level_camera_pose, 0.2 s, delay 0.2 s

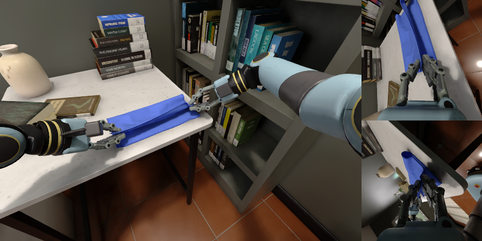R 40 313 427, -79 59 13, 46 73 -50, 3. L -174 317 298, 44 62 65, 12 68 -73, 2. Head 15 42. Camera 1100, 0 67 74, 100 0 0
R510578357421559513546573450003 L457579324544562565512568427002 E500500

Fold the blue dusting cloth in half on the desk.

R510578357421560513547573450019 L457579324544562565512568427018
